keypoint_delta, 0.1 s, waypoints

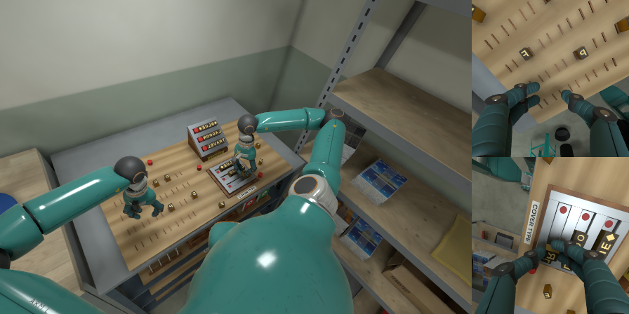R 132 729 566, 10 99 -12, -84 14 53, 11, tips 0 -15 145, 12 9 145, -12 17 147. L -202 706 341, 0 100 0, 100 0 2, 32, tips 0 25 146, 12 -24 146, -12 -24 147. Base. Camera 1657, 10 75 66, 99 -14 0

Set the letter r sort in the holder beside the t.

R507512502488502506507499494t500507498i500500500m500490497 L498500501499499499508500499t500500500i500500500m500502500 B500500500
